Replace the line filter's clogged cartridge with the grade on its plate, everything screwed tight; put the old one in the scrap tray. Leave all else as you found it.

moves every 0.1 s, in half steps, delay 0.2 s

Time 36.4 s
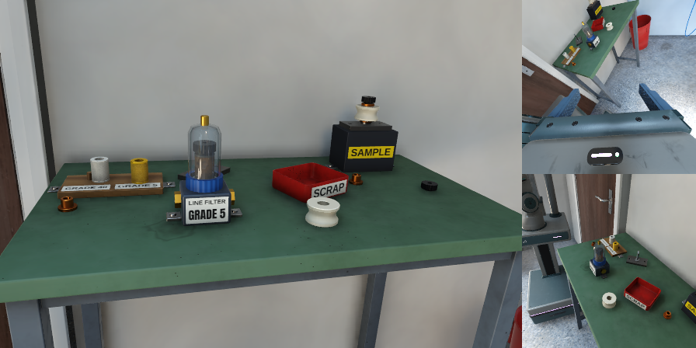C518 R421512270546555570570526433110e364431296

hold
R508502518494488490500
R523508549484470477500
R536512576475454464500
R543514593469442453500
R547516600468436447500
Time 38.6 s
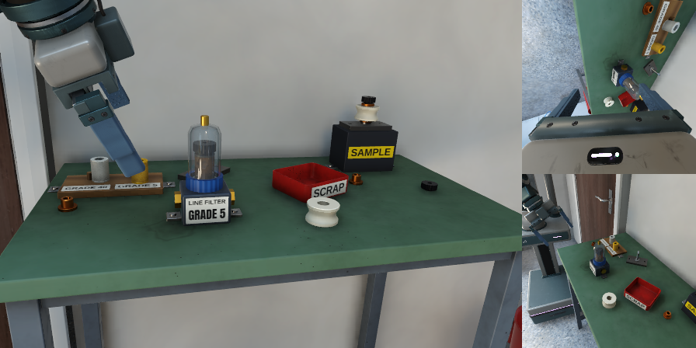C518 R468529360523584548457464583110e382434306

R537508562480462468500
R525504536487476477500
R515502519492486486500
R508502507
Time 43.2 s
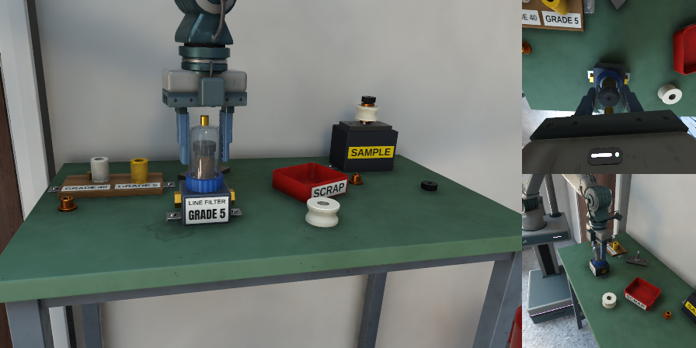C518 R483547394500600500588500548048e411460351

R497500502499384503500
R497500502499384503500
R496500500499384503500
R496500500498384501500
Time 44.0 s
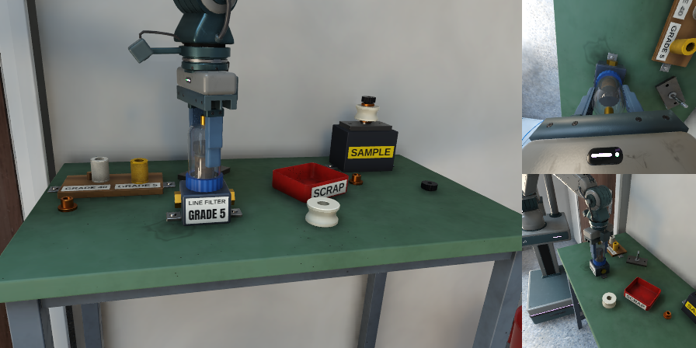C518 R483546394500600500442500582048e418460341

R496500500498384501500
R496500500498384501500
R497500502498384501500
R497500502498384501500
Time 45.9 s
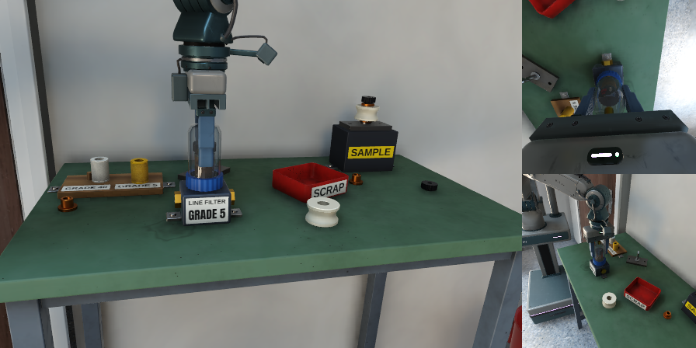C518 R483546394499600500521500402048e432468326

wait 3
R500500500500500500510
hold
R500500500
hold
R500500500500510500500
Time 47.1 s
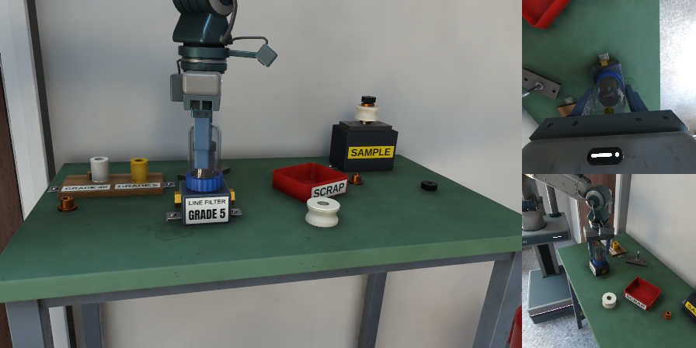C518 R482547394499600500497500400058e431467326

R500500500500612500500
R499500498500612500500
R499500498498612501500
R500500500498612501500
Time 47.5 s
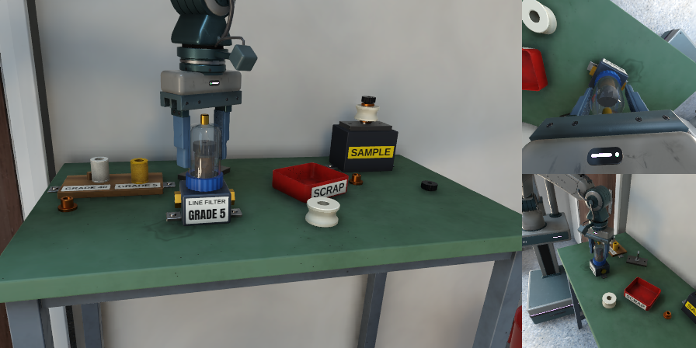C518 R482547394499600500425500434058e427464331

R502500499499612498500
R502498499499612498500
R499500498500612500500
R500500500500612500500
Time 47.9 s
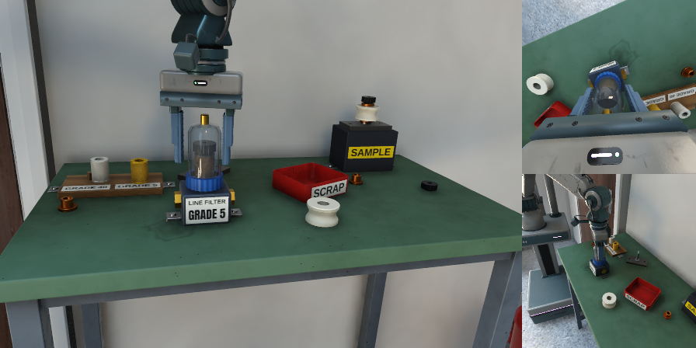C518 R482547394500600500401500511058e422461335

R500500500500612500500
R500500500500612500500
R499500498500612500500
R499500498500610500500
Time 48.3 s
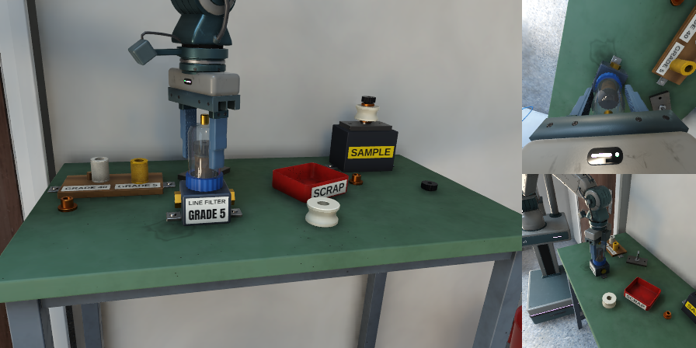C518 R482547394499600500441500580058e419460340

R500500500500610500500
R502500499498612501500
R502500499497612499500
R499500498499612498500
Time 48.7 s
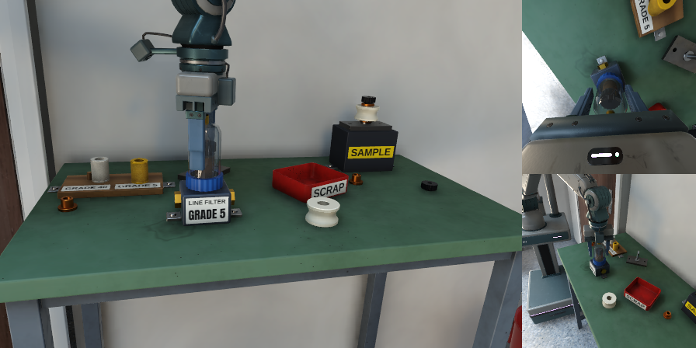C518 R482547394499600500518500598058e415459345

R500500500501612497500e487498514
R501498497500612500500
R501500497500612500500
R500500500499612498500
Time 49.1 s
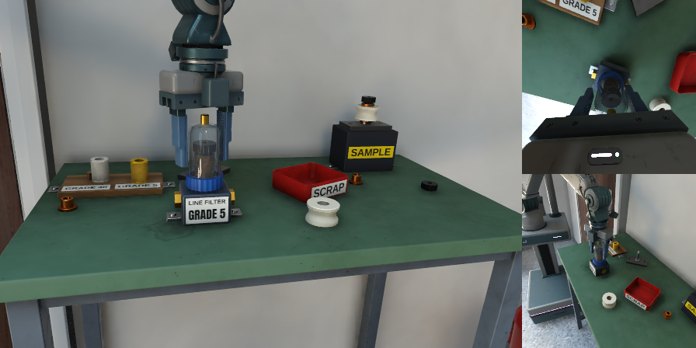C518 R482547394500600500585501553058e412459349

R498500501499612498500
R500500500500604500500
R502500499500578500500
R500500500500546500460
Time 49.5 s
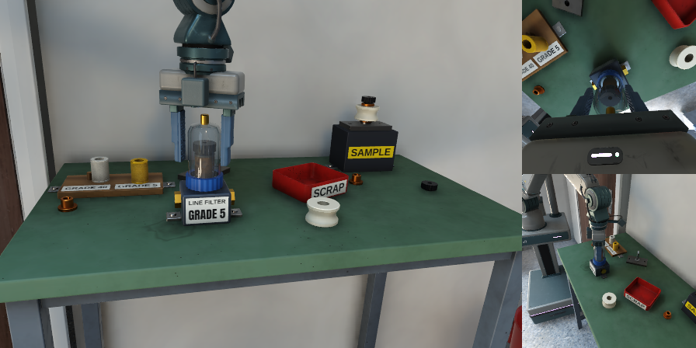C518 R482547394499600499597501474058e409460354

R500500500500520500460
R500500500500506500460
R500500500500500500490
R500500500500500500490
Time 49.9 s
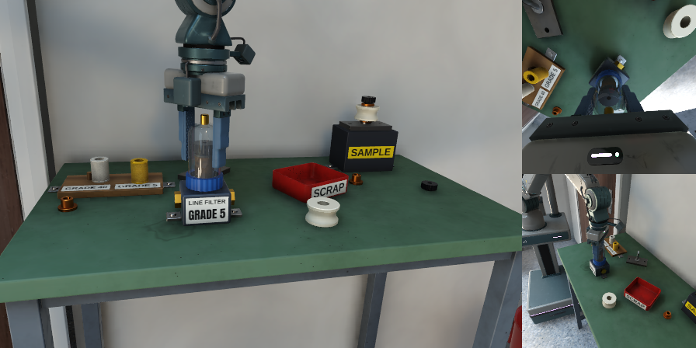C518 R482547394499600499584501446048e408461357

R500500500499500498490
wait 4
R500500500500452500500
R500500500500406500500
R498500501500386500500
R497500502500384500500
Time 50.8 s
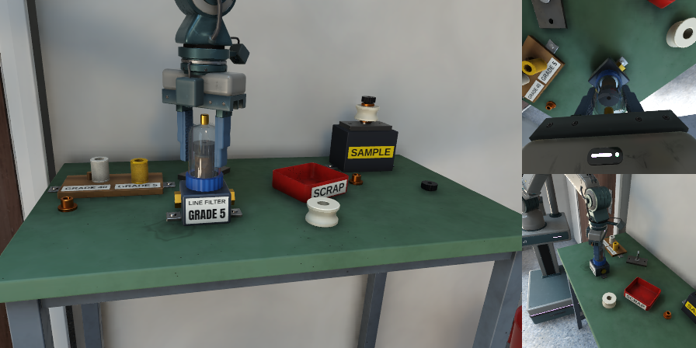C518 R482547394499600499594501467048e408461356

R496500500501384502500
R494500501501386502500
R492500502501386502500
R491500500501384502500
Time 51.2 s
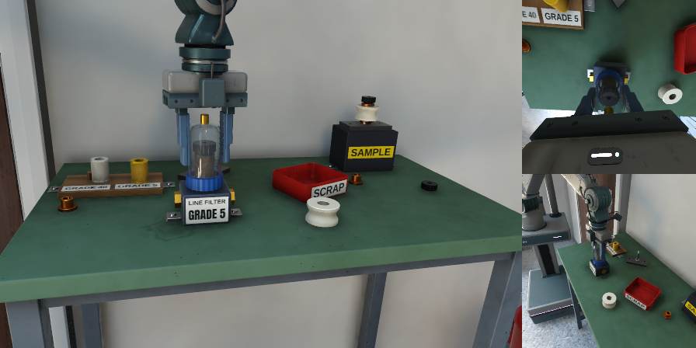C518 R483547394500600499588500548048e411460351

R489500501499384503500
R488500500499384503500
R488500500499384503500
R487500498499384503500
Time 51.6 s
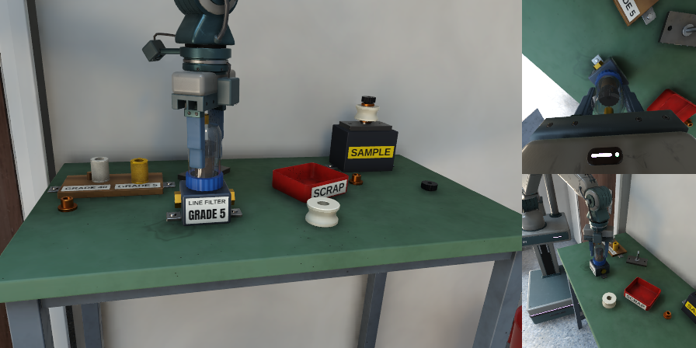C518 R483547394501600500523500597048e415460346

R488500495499384503500
R488500495498386504500
R488500495498386504500
R489500493497384502500
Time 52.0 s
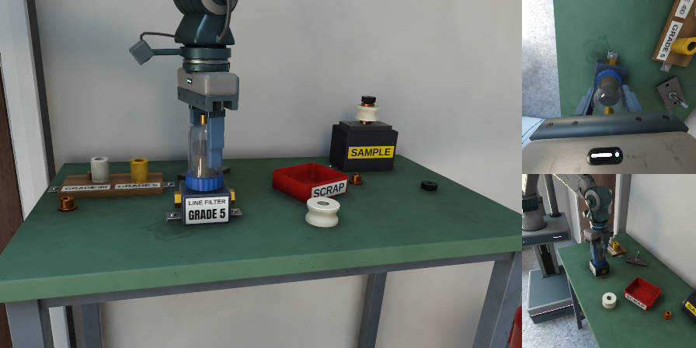C518 R483547395500600501442500581048e418460341

R489500493497384502500
R490500494497386502500
R492500493498386501500
R492500493498384501500
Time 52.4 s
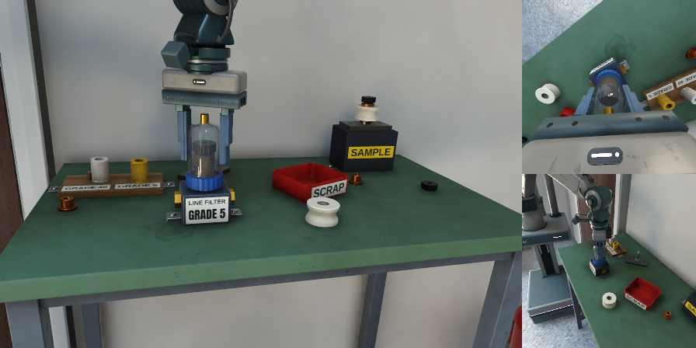C518 R483547395500600501400500510048e422461336

R494500494497384499500
R494500494497386499500
R495500496497386499500
R497498495500386500500
